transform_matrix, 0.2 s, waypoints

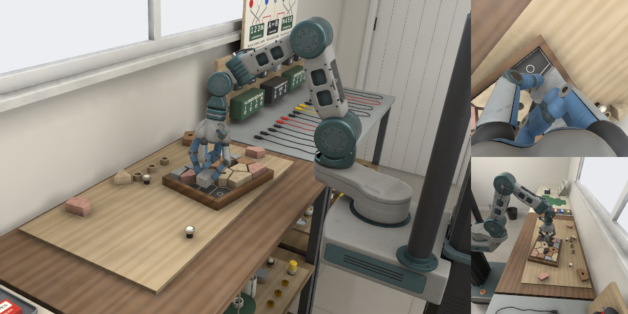R 555 62 89, 0 23 -97, 100 -1 -1, 37, tips 0 -27 158, -23 0 97, 0 29 158, 15 0 130. Base. Camera -81 1128 719, 41 -81 -42, -88 -48 6
matrix: 0.010 1.000 -0.004 0.555 0.973 -0.009 0.230 0.062 0.230 -0.006 -0.973 0.089; gripper: 0.037; thumb: 0.000 -0.027 0.158; index: -0.023 0.000 0.097; middle: 0.000 0.029 0.158; ring: 0.015 0.000 0.130
base: 0.000 0.000 0.000

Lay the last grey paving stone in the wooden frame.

matrix: 0.009 1.000 -0.003 0.555 0.973 -0.008 0.230 0.062 0.230 -0.005 -0.973 0.084; gripper: 0.022; thumb: 0.000 -0.016 0.153; index: -0.023 0.000 0.099; middle: 0.000 0.012 0.151; ring: 0.017 0.000 0.127
